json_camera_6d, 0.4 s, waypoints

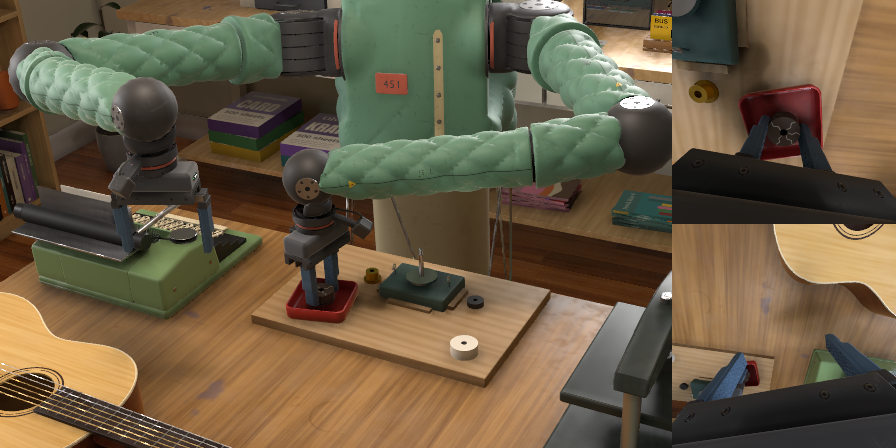R -245 27 1518, 8 88 47, -99 0 16, 110. L -23 110 1718, 8 88 47, -62 41 -67, 41. Camera 949, -7 -88 -47
{"right": {"position": [-0.245, 0.027, 1.518], "rotation": [-0.145, 0.476, -0.867, -0.987, -0.003, 0.164], "gripper": 0.110}, "left": {"position": [-0.023, 0.110, 1.718], "rotation": [0.778, 0.239, -0.581, -0.623, 0.411, -0.666], "gripper": 0.041}}

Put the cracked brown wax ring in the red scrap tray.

{"right": {"position": [-0.244, 0.027, 1.518], "rotation": [-0.145, 0.475, -0.868, -0.987, -0.004, 0.163], "gripper": 0.110}, "left": {"position": [-0.022, 0.120, 1.724], "rotation": [0.775, 0.244, -0.582, -0.627, 0.404, -0.666], "gripper": 0.053}}
